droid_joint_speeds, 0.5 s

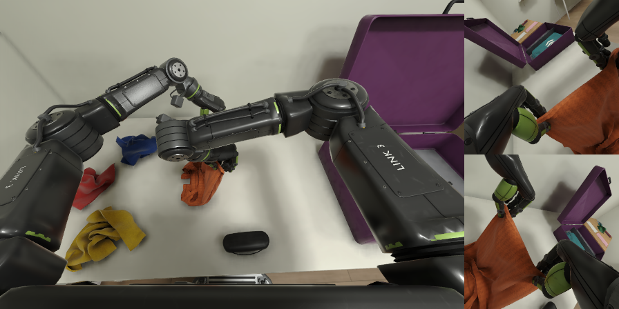R joints 91 -3 -98 98 70 -115 147, 406 37 238, 2 -2 -100, 66 -75 2, 3, tips 16 28 124, 21 47 124, 3 45 124, -12 47 121, -28 49 109. L joints 80 23 -78 61 107 -70 -55, 574 64 233, -1 0 -100, -5 100 0, 4, tips 15 -27 124, 21 -47 124, 5 -46 125, -12 -47 122, -28 -49 110. Torso joints 474. Base. Head 0 52. Camera 100 2 675, 61 0 -79, 0 -100 0

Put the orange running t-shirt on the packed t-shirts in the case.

[0.08, 0.05, 0.00, 0.13, -0.05, 0.03, -0.14, 1.00, 0.000, 0.000, 0.000, 0.000, 0.000, 0.000, 0.000, 0.000, 0.000, 0.000, 0.000, 0.000, 0.000, 0.000, 0.000, 0.01, 0.11, 0.03, 0.13, -0.01, 0.07, 0.14, 1.00, 0.000, 0.000, 0.000, 0.000, 0.000, 0.000, 0.000, 0.000, 0.000, 0.000, 0.000, 0.000, 0.000, 0.000, 0.000, 0.000, 0.000, 0.000, 0.000, 0.00, 0.00]
